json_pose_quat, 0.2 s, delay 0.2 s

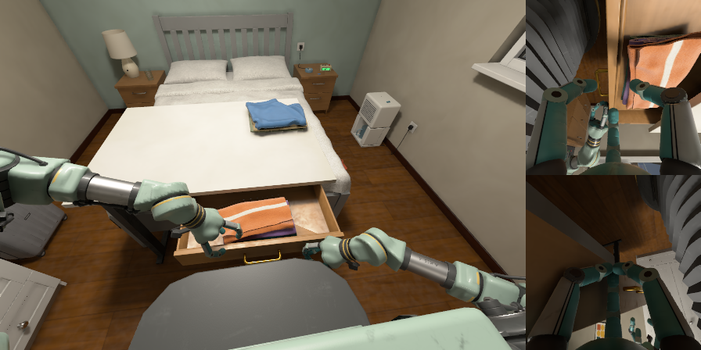R 326 -202 741, 28 53 -80, -55 77 32, 0, tips 0 -9 145, 7 3 145, -6 3 145. L 366 61 864, 0 -38 -93, 86 47 -19, 54, tips 0 35 147, 30 -18 146, -30 -17 147. Base. Head -8 48. Camera 102 -12 1434, 66 -9 -74, -14 -99 0
{"right": {"position": [0.326, -0.202, 0.741], "rotation": [0.214, -0.248, 0.916, 0.233], "gripper": 0.000, "thumb": [0.000, -0.009, 0.145], "index": [0.007, 0.003, 0.145], "middle": [-0.006, 0.003, 0.145]}, "left": {"position": [0.366, 0.061, 0.864], "rotation": [0.097, 0.489, 0.851, -0.166], "gripper": 0.054, "thumb": [0.000, 0.035, 0.147], "index": [0.030, -0.018, 0.146], "middle": [-0.030, -0.017, 0.147]}, "base": [0.000, 0.000, 0.000], "head": [-0.141, 0.836]}

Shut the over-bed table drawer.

{"right": {"position": [0.369, -0.202, 0.742], "rotation": [0.249, -0.259, 0.906, 0.223], "thumb": [0.000, -0.008, 0.145], "index": [0.005, 0.003, 0.144], "middle": [-0.004, 0.003, 0.144]}, "left": {"position": [0.366, 0.061, 0.865], "thumb": [0.000, 0.034, 0.147], "index": [0.031, -0.018, 0.146]}, "head": [-0.142, 0.836]}
